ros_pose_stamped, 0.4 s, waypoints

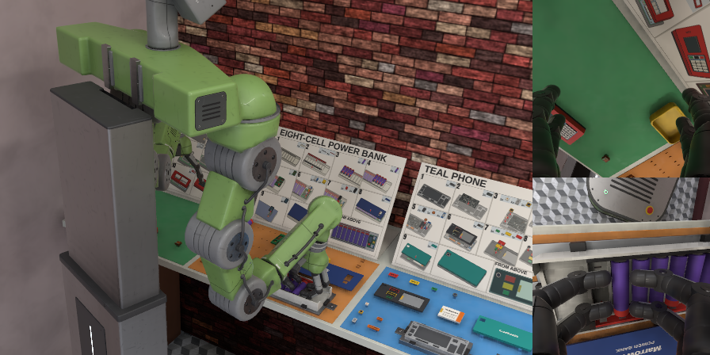R 352 -102 17, -7 20 -98, -33 92 21, 16, tips 18 -17 130, 18 16 130, -18 15 130, -18 -17 130. L 338 455 111, 0 0 -100, 92 -39 0, 126, tips 18 74 147, 18 -74 147, -18 -74 147, -18 74 147. Base. Camera -628 -1095 1029, 58 68 -45, 77 -64 4
right_pose: {position: {x: 0.3516, y: -0.1025, z: 0.0168}, orientation: {x: 0.170, y: -0.980, z: -0.103, w: 0.016}}
right_gripper: {position: 0.0163}
right_thumb: {thumb_x: 0.0184, thumb_y: -0.0166, thumb_z: 0.1299}
right_index: {index_x: 0.0184, index_y: 0.0157, index_z: 0.1296}
right_middle: {middle_x: -0.0184, middle_y: 0.0154, middle_z: 0.1298}
right_ring: {ring_x: -0.0184, ring_y: -0.0165, ring_z: 0.1301}
left_pose: {position: {x: 0.3379, y: 0.4555, z: 0.1109}, orientation: {x: 0.833, y: 0.553, z: -0.003, w: 0.001}}
left_gripper: {position: 0.1261}
left_thumb: {thumb_x: 0.0184, thumb_y: 0.0740, thumb_z: 0.1466}
left_index: {index_x: 0.0184, index_y: -0.0741, index_z: 0.1465}
left_middle: {middle_x: -0.0184, middle_y: -0.0741, middle_z: 0.1465}
left_ring: {ring_x: -0.0184, ring_y: 0.0741, ring_z: 0.1465}
base: {forward: 0.0000, left: 0.0000, turn_left: 0.000}

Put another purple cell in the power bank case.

right_pose: {position: {x: 0.3571, y: -0.0803, z: 0.0401}, orientation: {x: 0.170, y: -0.980, z: -0.103, w: 0.016}}
right_gripper: {position: 0.0211}
right_thumb: {thumb_x: 0.0184, thumb_y: -0.0187, thumb_z: 0.1299}
right_index: {index_x: 0.0184, index_y: 0.0189, index_z: 0.1308}
right_middle: {middle_x: -0.0184, middle_y: 0.0188, middle_z: 0.1309}
right_ring: {ring_x: -0.0184, ring_y: -0.0168, ring_z: 0.1302}
left_pose: {position: {x: 0.3377, y: 0.4557, z: 0.1109}, orientation: {x: 0.833, y: 0.553, z: -0.003, w: 0.001}}
